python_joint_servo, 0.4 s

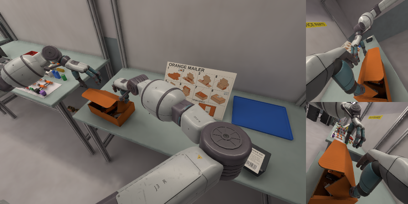R joints 119 42 -98 103 91 -27 -4, 757 35 167, 14 29 -95, 42 85 32, 80, tips 21 8 153, 30 109 154, 6 108 154. L joints 88 57 -48 97 113 -66 -44, 737 228 220, 5 -31 -95, -28 91 -31, 80, tips 22 -8 153, 30 -109 155, 6 -108 154. Torso joints 407. Base. Camera 221 -422 772, 64 30 -71, 39 -92 -3
right.servo_j([2.084, 0.728, -1.710, 1.804, 1.595, -0.464, -0.074])
right.gripper.move(0.080)
right.move_thumb(0.021, 0.008, 0.153)
right.move_index(0.030, 0.109, 0.154)
right.move_middle(0.006, 0.108, 0.154)
left.servo_j([1.540, 0.995, -0.840, 1.684, 1.978, -1.152, -0.776])
left.gripper.move(0.080)
left.move_thumb(0.022, -0.008, 0.153)
left.move_index(0.030, -0.109, 0.155)
left.move_middle(0.006, -0.108, 0.154)
torso.move(0.407)
base.move(0.000, 0.000, 0.000)

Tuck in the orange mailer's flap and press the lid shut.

right.servo_j([2.066, 0.417, -1.667, 1.349, 1.885, -0.821, -0.498])
right.move_index(0.030, 0.108, 0.154)
left.servo_j([1.741, 0.976, -1.018, 1.905, 1.481, -1.170, 0.054])
left.gripper.move(0.081)
